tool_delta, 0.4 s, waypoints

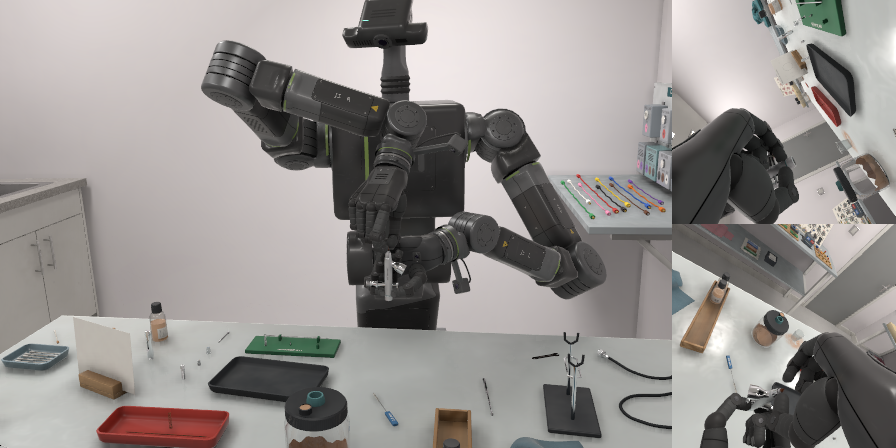R 67 283 936, -4 100 -6, -46 -7 -89, 5, tips 18 32 107, 18 62 108, 6 43 74, -10 40 66, -22 39 59. L 65 350 929, -37 24 -90, 92 0 -38, 0, tips 18 -35 106, 19 -55 108, 7 -45 63, -10 -43 56, -22 -42 51. Base. Camera 502, -1 24 97, 100 4 0

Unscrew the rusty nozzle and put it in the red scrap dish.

R500500498500500500495t500504500i500495500m500500500r500500500l500500500 L500499500500500500500t502480489i505521482m500501500r500501501l501500500 B500500500
